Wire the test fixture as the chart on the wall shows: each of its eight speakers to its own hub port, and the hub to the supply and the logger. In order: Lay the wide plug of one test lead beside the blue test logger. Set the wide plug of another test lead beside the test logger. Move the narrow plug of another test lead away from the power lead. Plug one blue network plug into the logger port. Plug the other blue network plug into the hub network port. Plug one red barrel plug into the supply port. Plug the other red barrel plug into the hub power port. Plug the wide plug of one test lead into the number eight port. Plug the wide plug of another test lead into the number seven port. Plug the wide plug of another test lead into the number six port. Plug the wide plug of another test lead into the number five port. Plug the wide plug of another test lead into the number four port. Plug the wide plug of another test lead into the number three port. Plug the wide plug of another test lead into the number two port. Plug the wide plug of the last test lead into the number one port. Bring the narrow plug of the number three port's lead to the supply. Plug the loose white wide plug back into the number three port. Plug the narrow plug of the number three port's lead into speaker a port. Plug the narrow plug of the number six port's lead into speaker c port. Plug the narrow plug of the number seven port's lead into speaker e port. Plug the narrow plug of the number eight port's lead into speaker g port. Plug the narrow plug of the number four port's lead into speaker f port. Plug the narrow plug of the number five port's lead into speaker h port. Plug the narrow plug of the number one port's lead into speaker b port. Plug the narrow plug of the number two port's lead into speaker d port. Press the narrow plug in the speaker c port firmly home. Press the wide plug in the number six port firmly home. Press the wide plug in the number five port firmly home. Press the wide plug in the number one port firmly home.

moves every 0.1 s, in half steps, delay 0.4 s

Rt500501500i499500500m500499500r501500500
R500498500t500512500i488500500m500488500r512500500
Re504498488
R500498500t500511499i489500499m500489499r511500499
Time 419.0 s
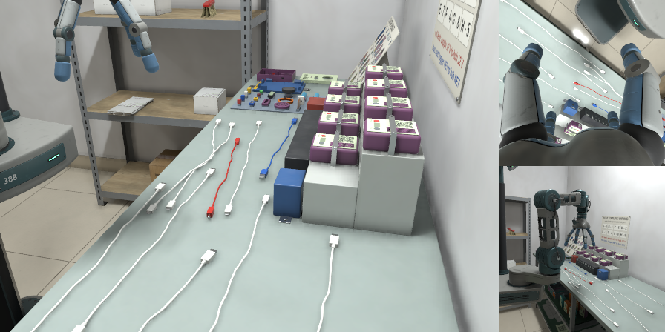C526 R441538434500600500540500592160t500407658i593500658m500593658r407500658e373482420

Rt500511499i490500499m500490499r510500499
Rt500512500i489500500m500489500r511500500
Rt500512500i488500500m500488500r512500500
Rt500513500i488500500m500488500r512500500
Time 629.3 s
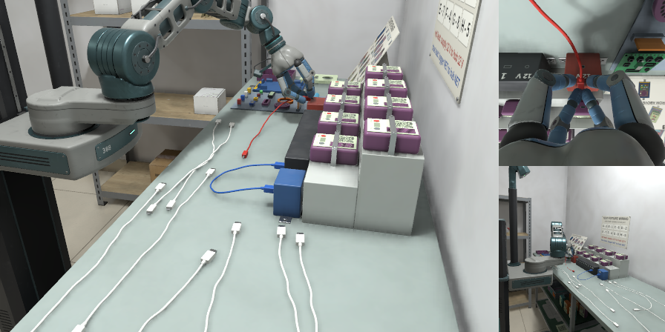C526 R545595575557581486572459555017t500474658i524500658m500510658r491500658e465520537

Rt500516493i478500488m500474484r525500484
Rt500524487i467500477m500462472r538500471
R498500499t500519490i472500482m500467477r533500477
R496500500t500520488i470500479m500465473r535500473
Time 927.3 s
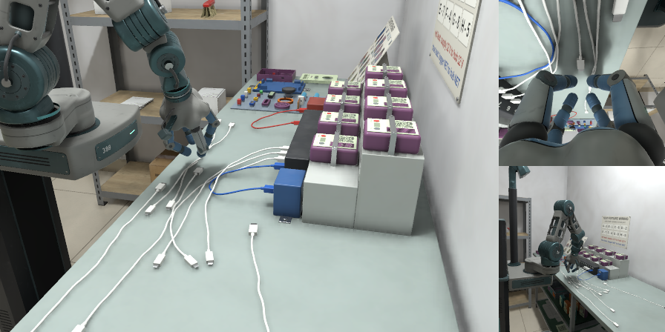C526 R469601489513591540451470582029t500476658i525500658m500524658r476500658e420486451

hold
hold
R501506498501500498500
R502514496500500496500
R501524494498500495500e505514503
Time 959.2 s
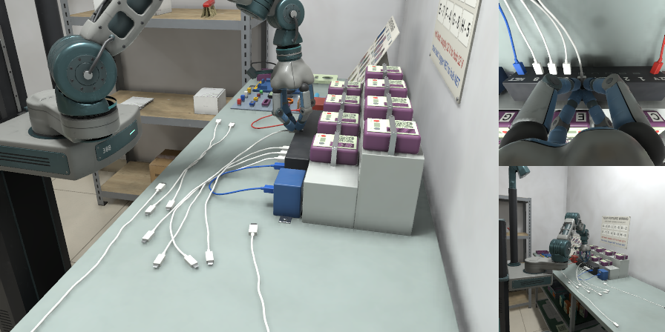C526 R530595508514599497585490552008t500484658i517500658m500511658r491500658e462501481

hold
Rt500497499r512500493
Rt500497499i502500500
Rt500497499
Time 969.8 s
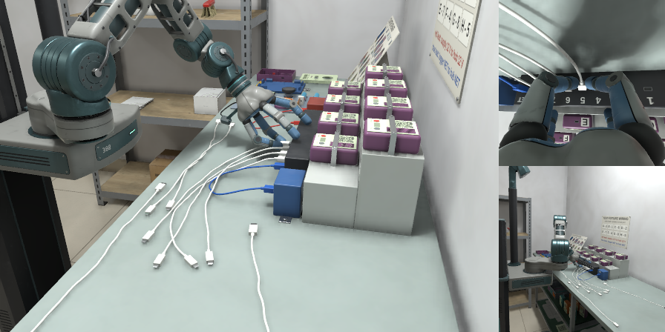C526 R523606510564572473574453548081t500480657i520500656m500580658r413500658e448507500

hold
hold
R504498497m500503499
R506498496
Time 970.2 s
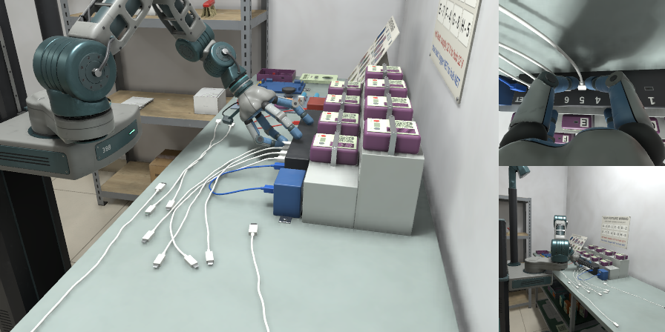C526 R524607510564572473574453548081t500480657i520500656m500580658r413500658e448507500

R509498496
R511496497
R512496495
R512498495
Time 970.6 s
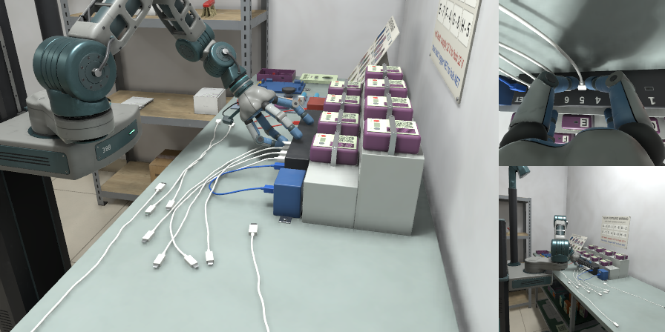C526 R524606510564572473574453548083t500480657i520500656m500582658r413500658e448507500

hold
hold
hold
R506498496t500508497i487500494
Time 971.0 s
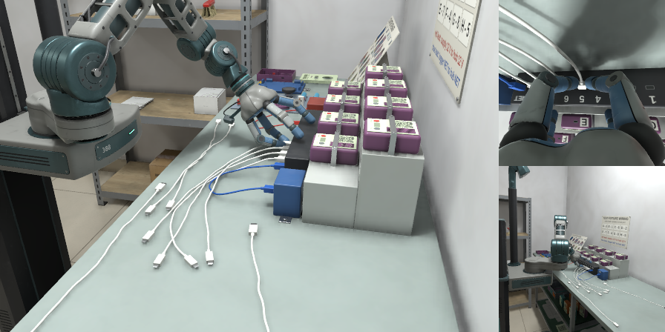C526 R525606510564572473574453548084t500480657i520500656m500583657r413500658e449507500

R505498498
R504500497
R503500499
R503500499t500509496
R503500499
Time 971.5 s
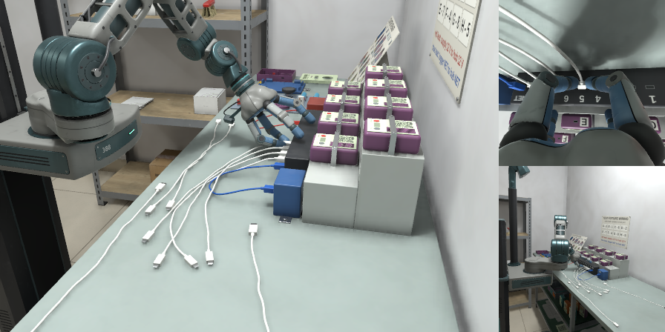C526 R525606510564572473574453548084t500479657i521500657m500583657r413500658e449507500

hold
hold
Rt500497501i503500500
Rt500496501
Rt500496501
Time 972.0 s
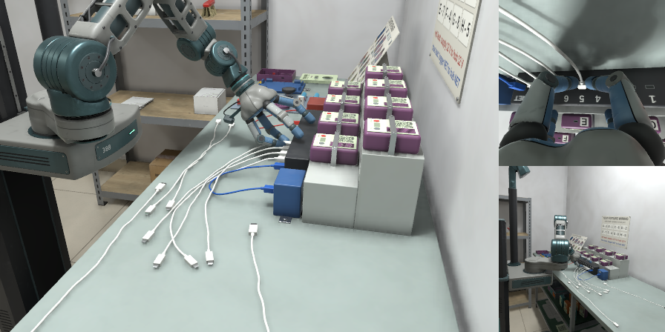C526 R525606510564572473574453548084t500479657i521500657m500583657r413500658e449507500

Rt500499500i503500499
Rt500501500
Rt500502499i503500500
Rt500502499
hold
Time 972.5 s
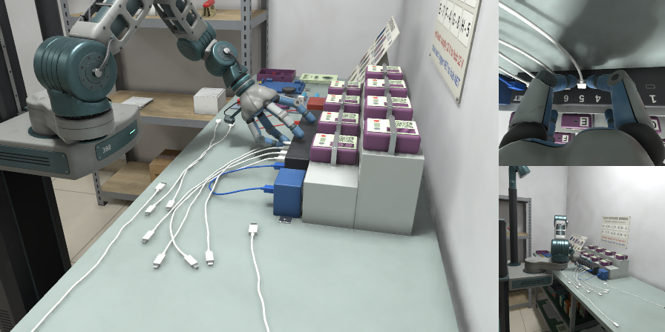C526 R525606510564572473574453548088t500475658i524500657m500583657r413500658e449507500

Rt500502500
Rt500503500
Rt500503500
Rt500503500
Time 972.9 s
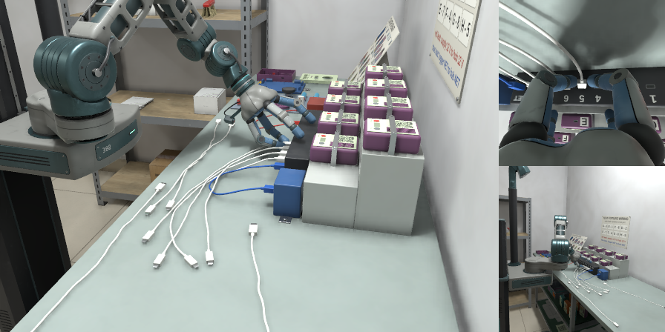C526 R525606510564572473574453548087t500477657i527500656m500583657r413500658e449507500

hold
R497500501t500501499
Rt500499499
R493500501500498500500t500497498
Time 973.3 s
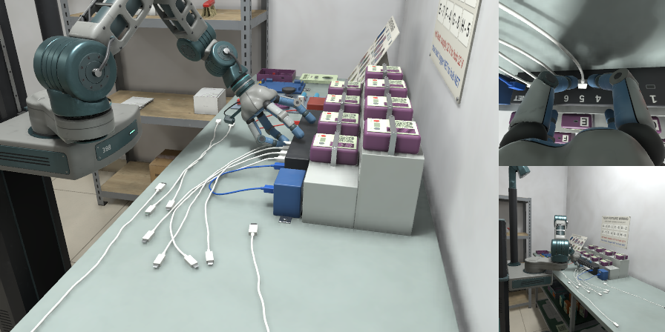C526 R525606510564572473574453548085t500479658i527500656m500583657r413500658e449507500

R488500501503494499500t500496499
R484500501503490499500t500498500
R482500500501486498500t500500501
R484502501502484496500t500502501i501500501
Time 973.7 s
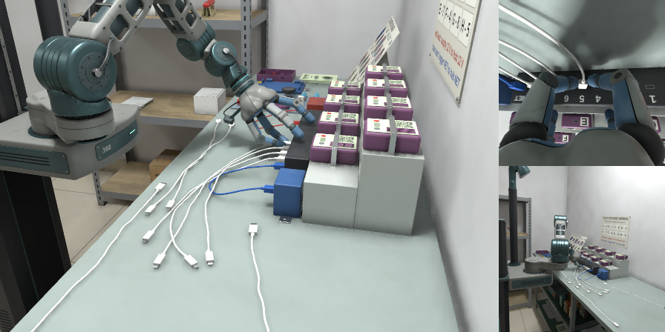C526 R525606510564572473574453548085t500479657i527500657m500583657r413500658e448507500

R488502501501488498500
R492500498500494500500
R497500501500496500500
hold
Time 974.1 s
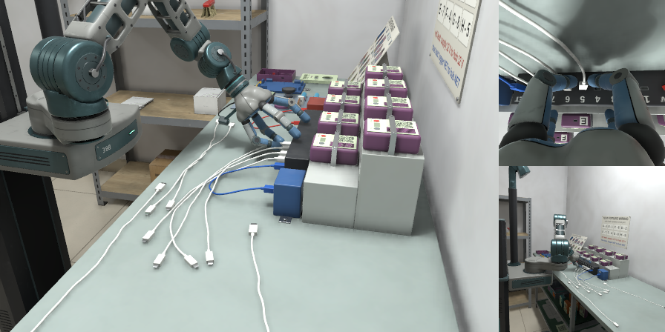C526 R521606510567571479569451554087t500477657i527500657m500583657r413500658e445505497

hold
R501502503
R502502505
R502504505
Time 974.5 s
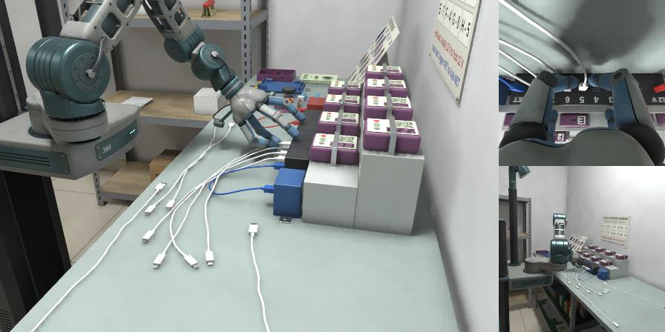C526 R520606510569571483566450557086t500478657i528500658m500583657r413500658e444504497

R501504503
R501502503
hold
R500500500
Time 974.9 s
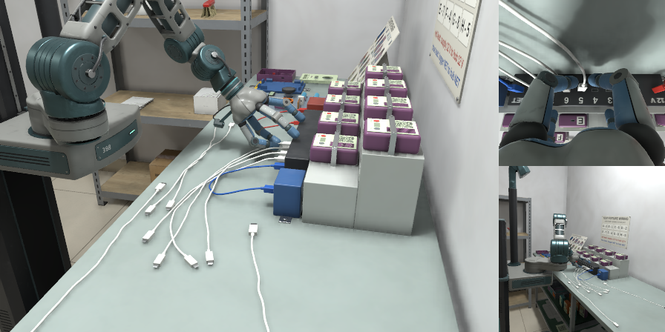C526 R520607511569571483566450557086t500478657i528500658m500583657r413500658e444505497

hold
Rt500508500i493500501
hold
Ri493500501
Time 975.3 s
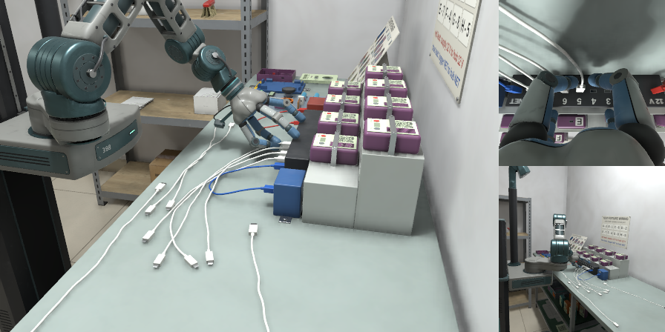C526 R520607511569571483566450557086t500478657i528500658m500583657r413500658e444505498

Ri492500500
Ri492500499
hold
hold
Rt500501500
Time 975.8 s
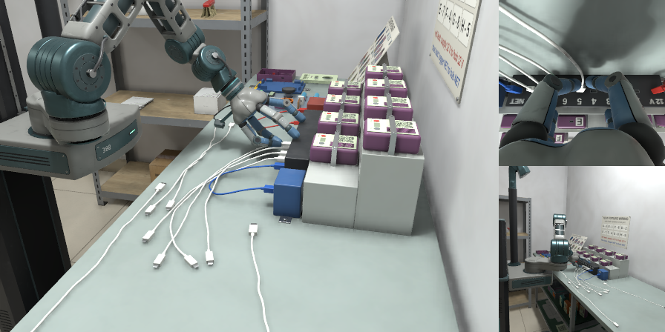C526 R520607511568571483566450557078t500486657i520500659m500583657r413500658e444505498

Rt500502500i496500498
Ri494500498
Rt500502500i492500497
Ri491500496
Ri490500495
Rt500501499i489500495
R501500498t500500498i488500494
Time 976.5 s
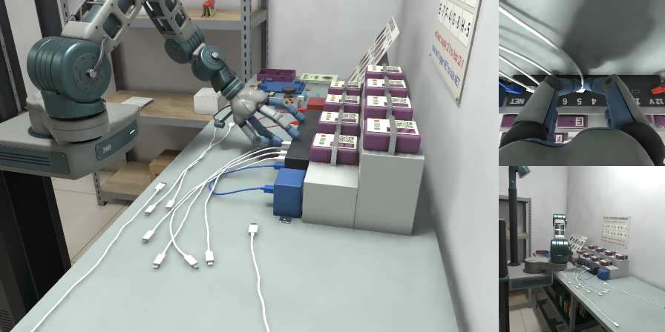C526 R520607511568571483566450557077t500487658i515500658m500583657r413500658e444505498

R504498497
R505498494
R506498492
R510498489
R514496489
R518496491501502498500t500504500i505500502
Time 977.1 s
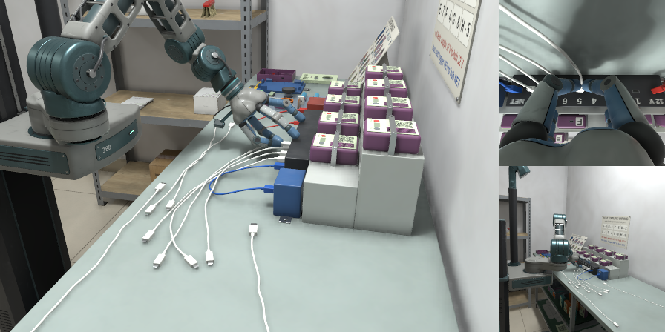C526 R520607511568571483566450557078t500485657i513500657m500583657r413500658e444505497

R521498490t500506501i507500503
R521498490t500508500i508500503
R517500493t500509498
Rt500509496i501500501
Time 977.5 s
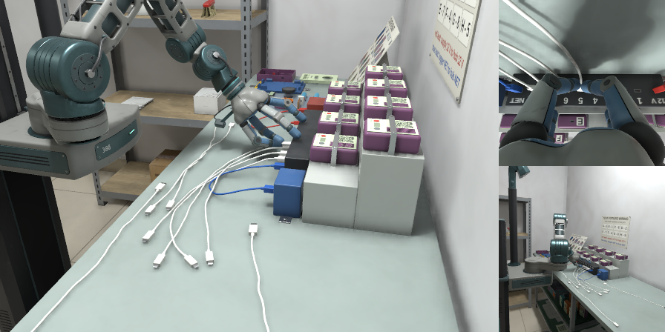C526 R521606510568571483566451557080t500484657i511500656m500583657r413500658e445504496

R517500497t500508494i496500499
Rt500506493i495500498
Rt500503494i492500496
Rt500503495i489500495
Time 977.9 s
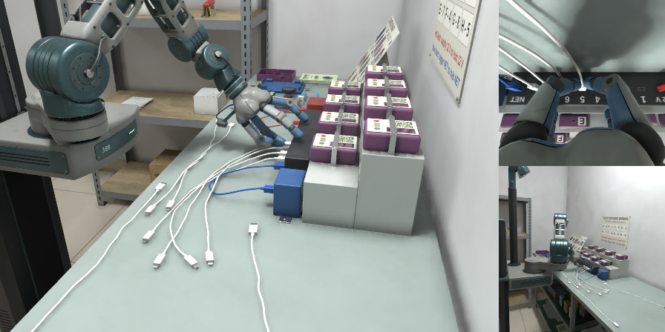C526 R522606509568572483566451556077t500487659i519500659m500583657r413500658e446504496

R512498499t500502498i485500493
R510498498t500502502
R505498498t500505503i486500494
R502498501t500508501
